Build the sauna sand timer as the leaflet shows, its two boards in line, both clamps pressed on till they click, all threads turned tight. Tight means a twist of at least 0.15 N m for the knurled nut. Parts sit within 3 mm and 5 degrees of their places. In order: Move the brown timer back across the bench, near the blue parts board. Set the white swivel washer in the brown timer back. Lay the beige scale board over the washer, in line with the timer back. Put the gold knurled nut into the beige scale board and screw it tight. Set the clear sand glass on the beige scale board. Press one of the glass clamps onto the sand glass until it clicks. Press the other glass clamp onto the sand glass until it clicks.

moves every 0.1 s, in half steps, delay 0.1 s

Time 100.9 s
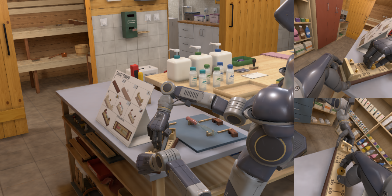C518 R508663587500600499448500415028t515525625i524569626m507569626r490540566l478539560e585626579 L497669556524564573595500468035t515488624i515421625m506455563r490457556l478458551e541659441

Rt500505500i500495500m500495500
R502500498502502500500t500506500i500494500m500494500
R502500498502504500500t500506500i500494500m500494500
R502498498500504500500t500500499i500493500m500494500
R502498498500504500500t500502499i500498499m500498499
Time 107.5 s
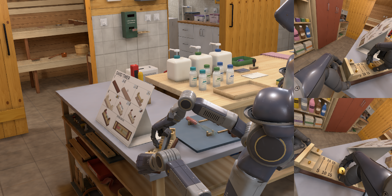C518 R508663586500600499417500556017t515530624i523562625m506563625r490540558l479541553e599648565 L497669556524564573595500468035t515488624i515421625m506455563r490457556l478458551e541659441

R500498500500606498500
R500498500500606498500r500502499
R502498500500604498500
R502498498500588498500
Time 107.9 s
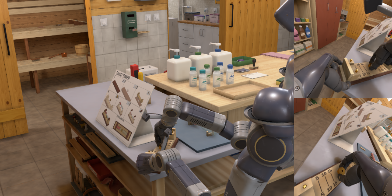C518 R508663587499600499483501599017t514530624i523562625m506563625r490541557l478541551e585644561 L497669556524564573595500468035t515488624i515421625m506455563r490457556l478458551e541659441

R502498498502566498500t503517495i499493498m500491496r500501499e445460487
R502498498500536498500t503514496i499494498m500492497
hold
R502498498500502500500
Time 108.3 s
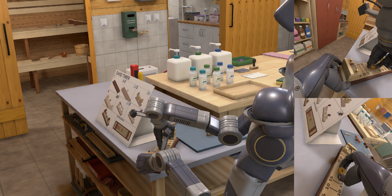C518 R508663587500600500533500595018t515530624i524562625m506563626r490543556l478541551e573637557 L497669556524564573595500468035t515488624i515421625m506455563r490457556l478458551e541659441

hold
hold
R502498498500498500500t501510497i499495498m500494497
R502498498500492500500t500503499i500498499m500498499
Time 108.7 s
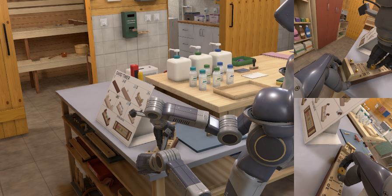C518 R508663587500600500534500594018t515530624i524562625m506563626r490543556l478541551e573637557 L497669556524564573595500468035t515488624i515421625m506455563r490457556l478458551e541659441

R502498498500472500500t500499500i500501500m500501500
R502498498500448500500t500498500i500502500m500502500
R500498500500422500500t500497500i500503500m500503500
R502498500500404500500t500497500i500503500m500504500
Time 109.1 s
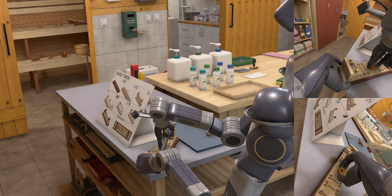C518 R508663586500600500512500599022t516528624i524565625m506565626r490543556l478541551e578640559 L497669556524564573595500468035t515488624i515421625m506455563r490457556l478458551e541659441

R502498498500396500500t500497500e579532524
R502498498500392500500t500499500i500502500r500499502l501498502
R502498498498392500500r500498506l500498505
R502500498498392500500r500499504l501498505
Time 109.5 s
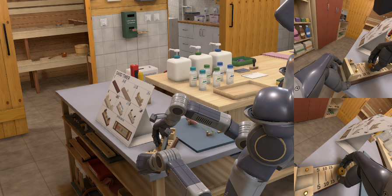C518 R508663586501600500439500579028t515525624i524568625m506569626r490543556l478541551e594647564 L497669556524564573595500468035t515488624i515421625m506455563r490457556l478458551e541658441

R502500500500392500500r500499507l500499503e534490534
R502500500500394502500l500500502
R502498500498394500500r500499505l500500502
R500498500498392500500r500500502
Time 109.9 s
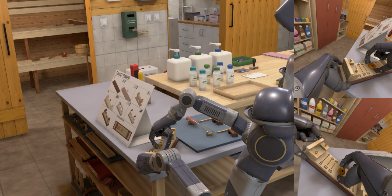C518 R508663586501600501400501510028t515525624i524568625m506569626r490540564l478539556e601645570 L497669556524564573595500468035t515488624i515421625m506455563r490457556l478458551e541659441

R500498500498392500500l501500502
R502498500498396500500
R502496500498412502500
R500496498500434502500l500500501
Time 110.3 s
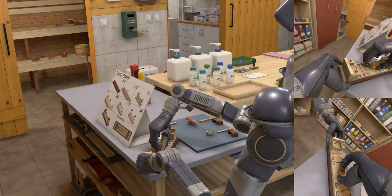C518 R508663586501600500424501435028t515525624i524568625m506569626r490540566l479539559e593633579 L497669556524564573595500468035t515488624i515421625m506455563r490457556l478458551e541659441

R500496498500464500500
R502498498
hold
hold
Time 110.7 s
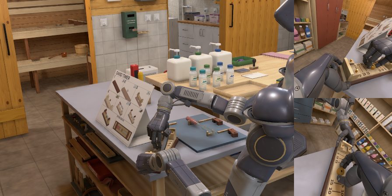C518 R508663586500600499448500414028t515525624i524568625m506569626r490540566l479539560e586626580 L497669556524564573595500468035t515488624i515421625m506455563r490457556l478458551e541659441

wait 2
Rt500505500i500495500m500494499
R502498498500502500500
R502498500500504500500i500495500m500494500
R502500498500504500500t500499500i500495500m500496500
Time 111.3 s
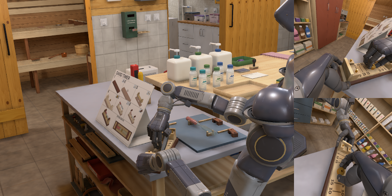C518 R508663586500600500447500415022t515527624i524565625m506565625r490540566l479539560e586626580 L497669556524564573595500468035t515488624i515421625m506455563r490457556l478458551e541659441

R502500498502504500500t500501500i500499500m501500500
R502500498502508500500t500509498i499497499m500497498r500500499l500500499
R502500500500526500500t501517496i499494498m500494497r500500497l501500497
R502500500500550500500t502520493i498491496m499491496
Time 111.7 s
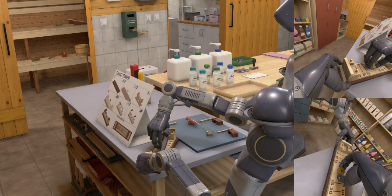C518 R508663586500600500444501417020t515528625i524563625m507563625r490540566l479539559e587627580 L497669556524564573595500468035t515488624i515421625m506455563r490457556l478458551e541659441

R502500498500578500500r500500497l501501497e555552487
R500500498500598500500t502519494i498490497m499490496r500500497l501500497
R500498498500606500500
R500498498500606500500r500500497l500500498
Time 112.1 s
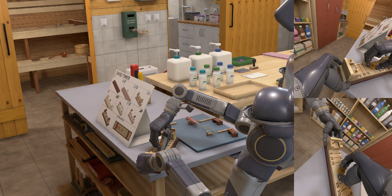C518 R508663587501600500409501459017t515530624i523563625m506563625r490540562l479540556e598638577 L497669556524564573595500468035t515488624i515421625m506455563r490457556l478458551e541658441

R500498498500606500500r500500497l500500498
R500498498502606500500
R500498500502608500500r499501498l500501498
R500498500500608500500
